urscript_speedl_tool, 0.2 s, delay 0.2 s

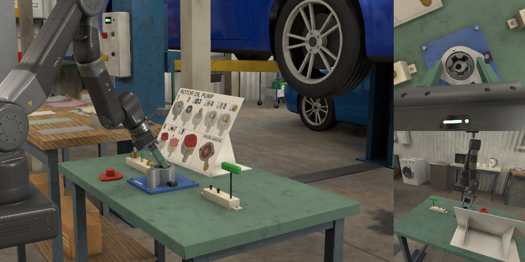R -116 420 1685, 51 85 15, 28 0 -96, 65. Base. Camera 1298, 0 19 98, 100 1 0

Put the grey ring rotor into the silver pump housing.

speedl(in_tool([0.028, -0.050, -0.065, 0.02, 0.00, -0.04]), a=5)
rq_move(173)
set_base([0.000, 0.000, 0.00])
